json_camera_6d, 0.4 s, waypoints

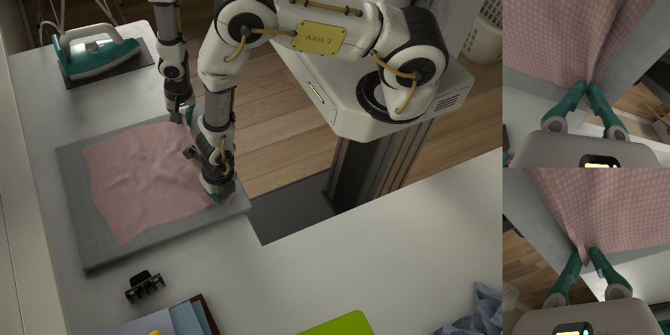R -179 -132 1218, -1 57 82, -96 21 -16, 9. L -73 64 1084, -1 56 83, 82 -47 33, 2. Camera 956, 1 -57 -82
{"right": {"position": [-0.179, -0.132, 1.218], "rotation": [0.265, 0.794, -0.547, -0.964, 0.214, -0.157], "gripper": 0.009}, "left": {"position": [-0.073, 0.064, 1.084], "rotation": [-0.575, -0.678, 0.457, 0.818, -0.472, 0.330], "gripper": 0.002}}

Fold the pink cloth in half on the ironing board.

{"right": {"position": [-0.183, -0.131, 1.219], "rotation": [0.265, 0.794, -0.547, -0.964, 0.215, -0.155], "gripper": 0.000}, "left": {"position": [-0.076, 0.067, 1.083], "rotation": [-0.575, -0.679, 0.457, 0.818, -0.470, 0.331], "gripper": 0.000}}
